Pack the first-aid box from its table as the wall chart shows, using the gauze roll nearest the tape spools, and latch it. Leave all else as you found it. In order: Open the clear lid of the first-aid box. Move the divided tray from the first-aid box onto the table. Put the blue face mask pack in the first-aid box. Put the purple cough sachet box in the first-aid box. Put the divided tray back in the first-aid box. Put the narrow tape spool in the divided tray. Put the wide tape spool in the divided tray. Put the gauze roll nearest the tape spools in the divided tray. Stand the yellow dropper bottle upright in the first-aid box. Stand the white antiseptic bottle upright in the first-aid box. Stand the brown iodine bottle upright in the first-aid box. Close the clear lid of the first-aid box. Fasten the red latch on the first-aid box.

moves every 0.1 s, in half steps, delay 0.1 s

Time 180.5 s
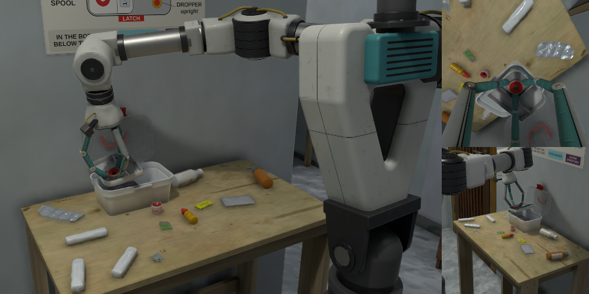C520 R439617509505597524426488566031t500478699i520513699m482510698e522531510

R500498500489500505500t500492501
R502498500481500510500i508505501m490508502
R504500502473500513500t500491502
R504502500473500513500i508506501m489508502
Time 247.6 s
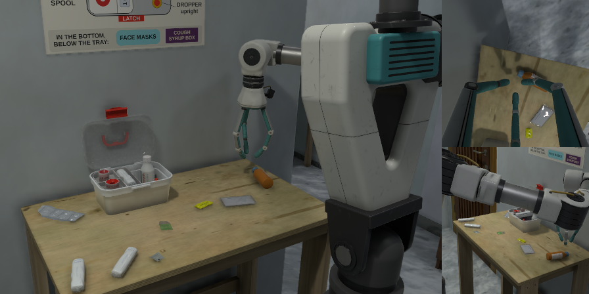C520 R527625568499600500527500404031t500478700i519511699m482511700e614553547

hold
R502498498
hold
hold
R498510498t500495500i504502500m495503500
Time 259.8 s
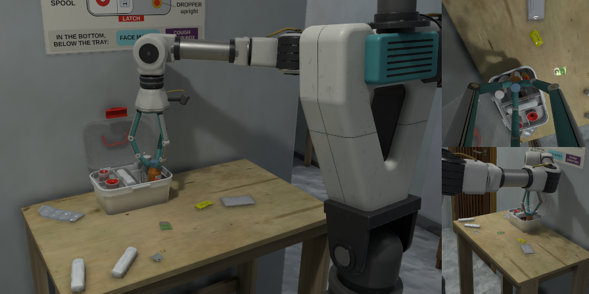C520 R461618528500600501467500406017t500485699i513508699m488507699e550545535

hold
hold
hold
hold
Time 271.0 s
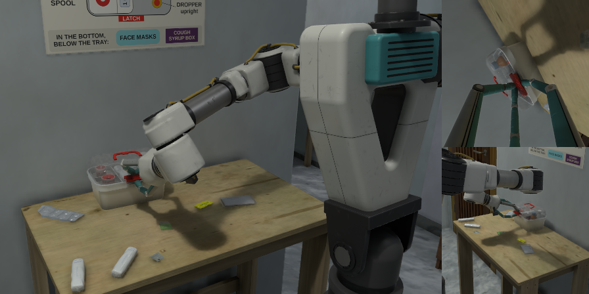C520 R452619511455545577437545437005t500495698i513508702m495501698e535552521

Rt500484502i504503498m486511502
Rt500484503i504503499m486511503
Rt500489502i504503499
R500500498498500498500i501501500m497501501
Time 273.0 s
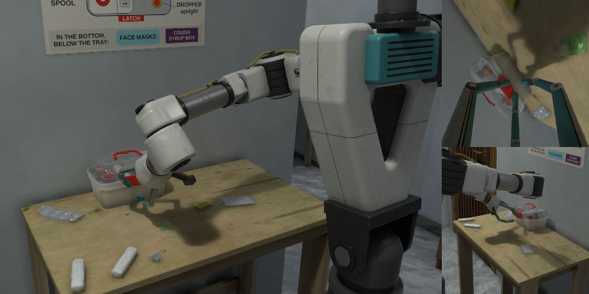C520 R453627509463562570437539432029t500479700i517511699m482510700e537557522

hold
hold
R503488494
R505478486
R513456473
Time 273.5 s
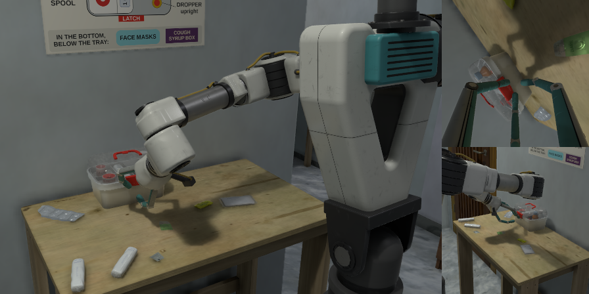C520 R453627508463562570438539432029t500479700i517511699m482510700e537556522

R518438462e488470499
R522426454e484464496
R522422456
R518438463
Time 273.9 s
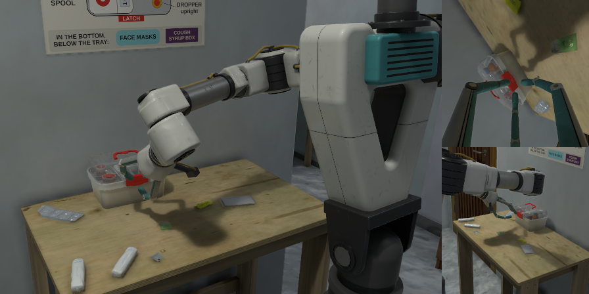C520 R456617502463562569438539432029t500479700i517511699m482510700e535551522

R513456473
R505476484
R503490492
hold
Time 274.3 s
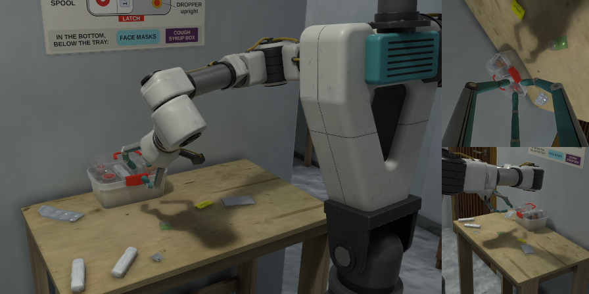C520 R459610498463562570438539432029t500479700i517511699m482510700e534549521

hold
hold
hold
hold
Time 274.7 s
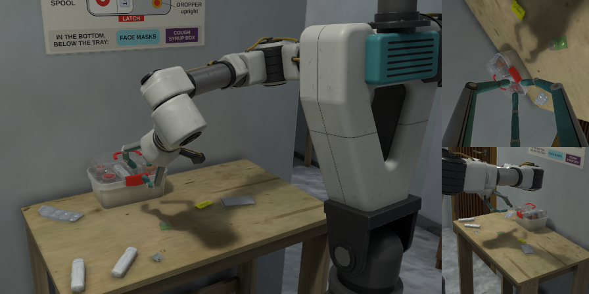C520 R459610498463562570438539432029t500479700i517511699m482510700e534549521

hold
hold
hold
hold
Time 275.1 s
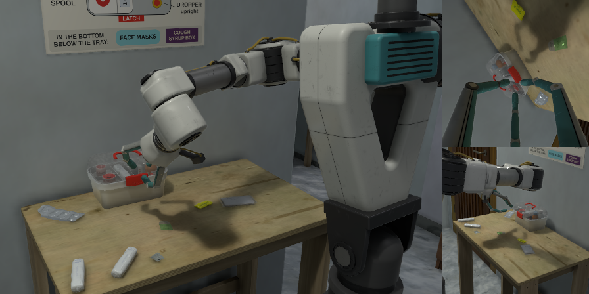C520 R459610498463562570438539432029t500479700i517511699m482510700e534549521

done
